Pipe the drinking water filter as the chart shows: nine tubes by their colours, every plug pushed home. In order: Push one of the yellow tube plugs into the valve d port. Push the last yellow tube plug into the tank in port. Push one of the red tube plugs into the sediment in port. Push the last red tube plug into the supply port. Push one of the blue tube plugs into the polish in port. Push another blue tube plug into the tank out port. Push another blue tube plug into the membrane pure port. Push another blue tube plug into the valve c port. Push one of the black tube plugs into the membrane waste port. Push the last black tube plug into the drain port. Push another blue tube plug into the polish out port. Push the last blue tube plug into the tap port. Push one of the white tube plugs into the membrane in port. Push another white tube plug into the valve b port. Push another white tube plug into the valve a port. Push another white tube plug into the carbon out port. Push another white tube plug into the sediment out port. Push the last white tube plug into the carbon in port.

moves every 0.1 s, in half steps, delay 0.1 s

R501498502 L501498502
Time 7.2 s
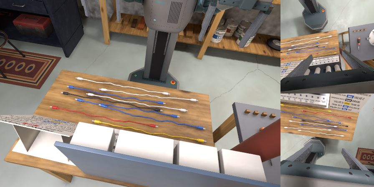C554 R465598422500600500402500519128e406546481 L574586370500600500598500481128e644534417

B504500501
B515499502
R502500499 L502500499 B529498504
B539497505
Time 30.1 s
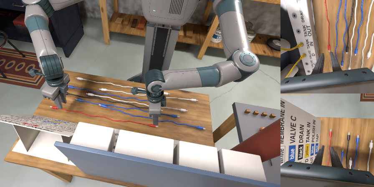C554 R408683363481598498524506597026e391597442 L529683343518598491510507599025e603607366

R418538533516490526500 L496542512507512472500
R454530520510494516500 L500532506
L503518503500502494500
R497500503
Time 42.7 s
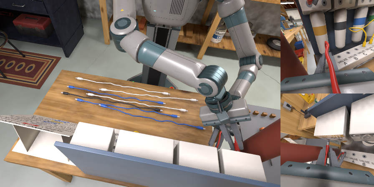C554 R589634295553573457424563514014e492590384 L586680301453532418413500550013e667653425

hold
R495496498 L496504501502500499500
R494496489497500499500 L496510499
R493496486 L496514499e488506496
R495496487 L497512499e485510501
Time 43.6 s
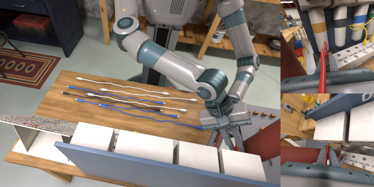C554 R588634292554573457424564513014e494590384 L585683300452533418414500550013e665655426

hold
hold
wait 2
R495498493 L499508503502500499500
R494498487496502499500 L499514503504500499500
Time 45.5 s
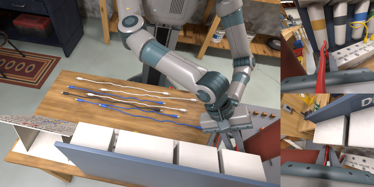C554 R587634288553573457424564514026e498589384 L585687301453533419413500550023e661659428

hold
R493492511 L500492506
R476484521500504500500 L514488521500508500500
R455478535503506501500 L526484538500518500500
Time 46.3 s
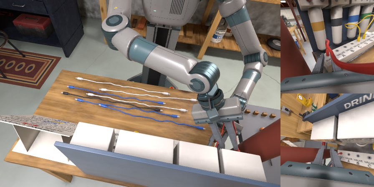C554 R579631295550574455424562518026e483588383 L590684307444533424419500559025e675647428

R439510543508518506500 L536490549500518500500
R420522555511526509500 L543488580501512496500
R399534569516534509500 L543486610503510490500
R384546581518542511500 L536482623506514475500
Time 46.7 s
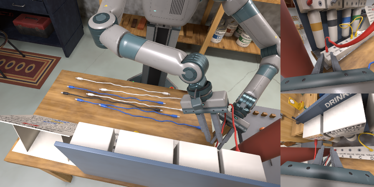C554 R569634302542578454425558530026e471587384 L597683314437534430426500567025e687630426

R376554583519544512500 L531478614509520459500e561398530
R374562582520546514500 L534480603511526447500
R373564578520546514500 L541482594514528442500
R373562578522546514500 L549482591516528442500
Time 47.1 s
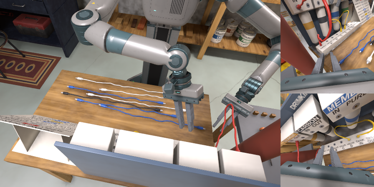C554 R548642316524585453432549555026e456588388 L603680334439549438434512575025e698616434

R371558581522546514500 L547480594516528443500
R370554583520546514500 L540476596516528443500
R370552583520546514500 L527472595516528443500
R370552583520546514500 L499464587518528443500
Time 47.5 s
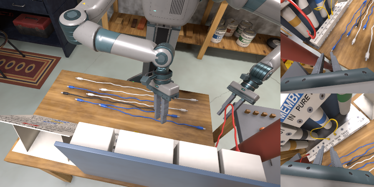C554 R526653330505591459448537577026e445591392 L612677350451573453454524585025e704597436

R370552583522546514500 L471460574519528445500
R370552583522546514500 L440464546521528444500e437566384
R369554581522546514500 L423474516520528442500e400586340
R370556583522546514500 L418494478520528442500
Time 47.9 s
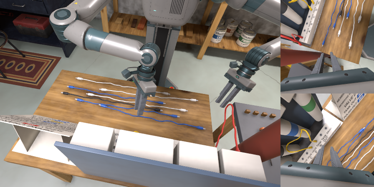C554 R504662344489595471469524592026e434594398 L610671363472590468477526594025e701599428

R372558583520546514500 L427512449520528442500
R374558582520546514500 L442528431520528442500
R378562581519544512500 L455540427521528444500
R383566577519544512500 L467552429520526447500e349518383
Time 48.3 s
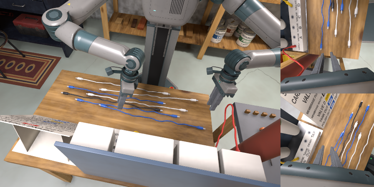C554 R482672358475596487494511599026e423598405 L597673357500598482501518598025e677613399

R393570571517540511500 L476560436518524449500e364500401
R418570556512530511500 L483564451513520459500e388500429
R444562539509518507500 L490560465509514471500
R471540521 L496540482503508484500
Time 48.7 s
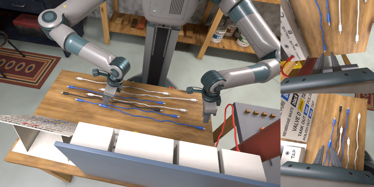C554 R463684371468595504518502598026e415604414 L592684346527596492519503598025e654615382

R491516510501504502500 L499518492
R499502504
hold
hold
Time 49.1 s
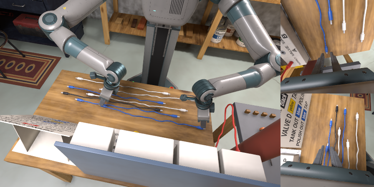C554 R459690373467594507522500598026e414606416 L592689343533594493523499597025e648616380

hold
hold
R502498499
L501498502
hold
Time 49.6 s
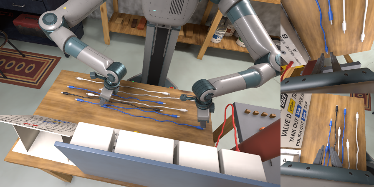C554 R459690373467594507522501597026e414607416 L592689343533594492523500597025e648616380

hold
R501526497502508499500 L502530499
R501550496502514499500 L501556497500502500500
R501556496 L502564499
R501538496500506500500 L500548500
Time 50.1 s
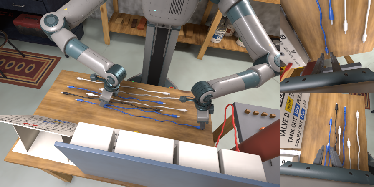C554 R460694372467594509526500597026e415609415 L592693343533594492523500597025e647618380

R497518491 L501526502
R494504483 L501514502
R494498483 L501506502
R499500490
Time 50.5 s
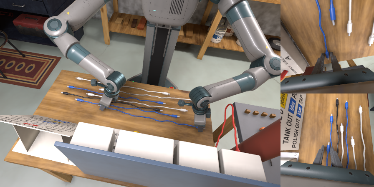C554 R459699370467594510529499596026e417611414 L592700343533594492523500597025e646621381

R499506498
R501510502
R501508502
R501504502
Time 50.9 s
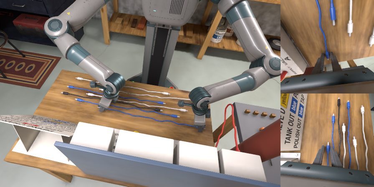C554 R459700369467594510529499596026e418612414 L592701343533594492523500597025e646621381

hold
R501500502
R501500502500500500474 L501498502500500500474
hold
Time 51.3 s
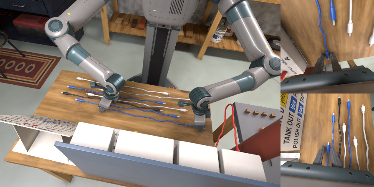C554 R459701369467594510528499596026e418612414 L592701343533594492523500597025e646621381

R501498502
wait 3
R502468499497494499500 L491470499498498507500
R504438494497486499500 L481440494496496514500
R507410483495470498500 L459416485495490529500
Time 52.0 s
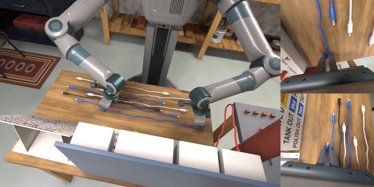C554 R459700369467594510528499596013e418612414 L592700343533594492523500597013e647621381

R510402475495456498500 L438414475494484542500
R512400462494446496500 L414424466492480551500
R515400452494442496500 L400436463492478556500
R514404444494442496500 L390450464490478556500
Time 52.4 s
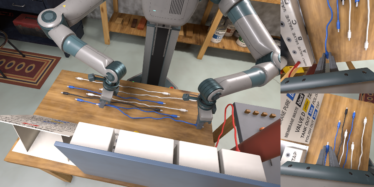C554 R460684365468595499505503600013e414602414 L582686338512599491514508599013e651616381

R515406440494442496500 L383460467489478559500
R516408437494442496500 L378470472489478559500
R518408437492440496500 L376476478489478559500
R521406440492440494500 L374482485489478559500
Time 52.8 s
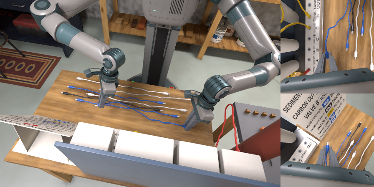C554 R463667354474595485470506595013e412592413 L562678332480597485497515599013e651619382

R525406443492440494500 L371488490489478559500
R530406445492442494500 L370492497489480559500
R536408445492442496500 L372496498489478559500
R541414441494442496500 L372498498489478559500
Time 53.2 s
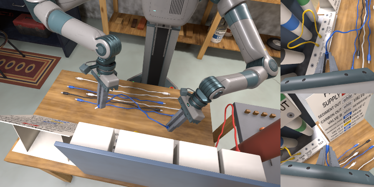C554 R467651343484595473438512577013e411583414 L540676330451584475478516596013e647630386

R543420434492440496500 L372500496488478557500
R542426426492440494500 L373502489488478557500
R543434422492440494500 L378502477488478557500
R539448419492446494500 L393506459489478555500
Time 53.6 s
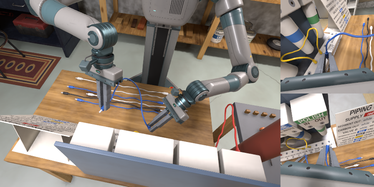C554 R474637332498594466415516550013e412577412 L517676329430561464461510592013e638646394

R536466422492452496500 L413508445491480548500
R527496438495464498500 L438516443493486534500
R518518455496478499500 L460518451495490521500
R509520476 L479514469
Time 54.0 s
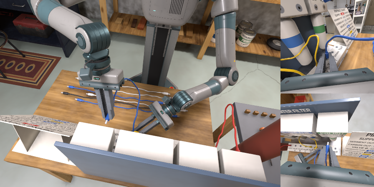C554 R480631318511593464404520522013e418576407 L501678320420537453450501586013e624658401

R504510492
L499500498498500501500
hold
hold
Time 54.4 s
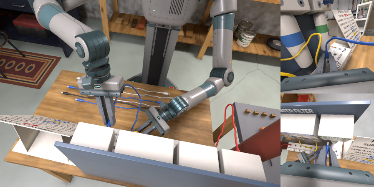C554 R481634315512592464404520518013e420577406 L498680316420533451448500585013e620659401

hold
hold
R501498502500498500500
L502498506
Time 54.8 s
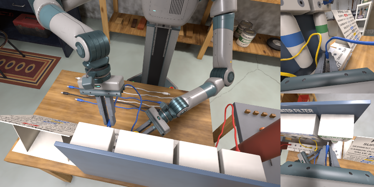C554 R481634315512592464404520518013e420577406 L498680316419533451448500585013e620659401

hold
hold
hold
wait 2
R502498495 L501504502
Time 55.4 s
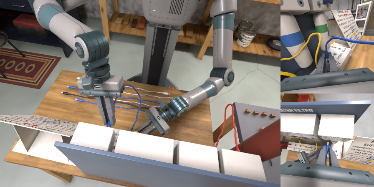C554 R481634315513592464403520517013e420578406 L498680316419533451448500585013e620659401

R504498486502502499500 L498512501
R502500482 L498516501503500501500
R500500481 L500516500
R498498482498500501500 L501516502
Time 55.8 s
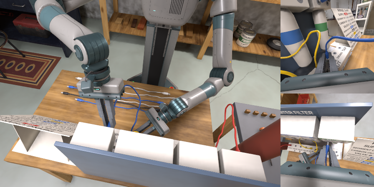C554 R481634312513593465404520518013e421578404 L498682316419533451448500585013e620659401

R498496482 L501518504499500498500
R497496478494500502500 L501522504501500497500
R497496473 L501528502502500495500
R497496473492502501500 L501530504504500494500e495494491
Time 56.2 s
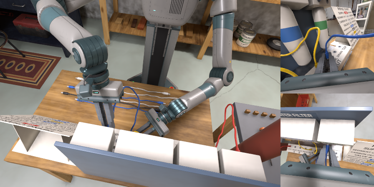C554 R480634309512593465404520517013e423578403 L498685316419533451448500585013e620659401

R496496472 L501532504
L501532504506500494500
R497496480
hold
